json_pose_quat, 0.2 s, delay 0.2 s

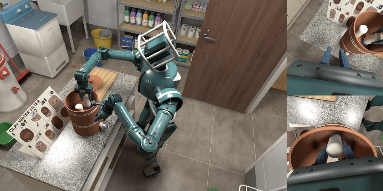R 510 -116 1065, 0 0 -100, -96 28 0, 46. L 465 137 1152, 54 -20 -82, -35 -94 0, 26. Base. Camera 460 878 2116, -24 -64 -73, -95 30 5
{"right": {"position": [0.510, -0.116, 1.065], "rotation": [0.001, 0.600, -0.800, 0.001], "gripper": 0.046}, "left": {"position": [0.465, 0.137, 1.152], "rotation": [0.053, 0.939, -0.170, 0.295], "gripper": 0.026}, "base": [0.000, 0.000, 0.000]}

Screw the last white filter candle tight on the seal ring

{"right": {"rotation": [-0.002, 0.603, -0.798, 0.004], "gripper": 0.061}}
